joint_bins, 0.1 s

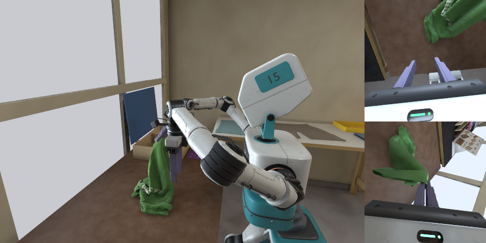R joints 130 41 -111 95 -58 44 -92, 572 -58 265, 48 61 -64, 40 49 77, 4. L joints 131 38 -102 95 -56 102 -123, 417 180 228, 0 0 -100, 0 -100 0, 60. Torso joints 203. Base. Camera 249 846 631, 21 -94 -27, -98 -22 0

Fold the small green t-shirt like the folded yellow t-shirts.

138 126 126 127 125 134 142 7 128 128 128 128 128 128 128 120 128 128 128 128
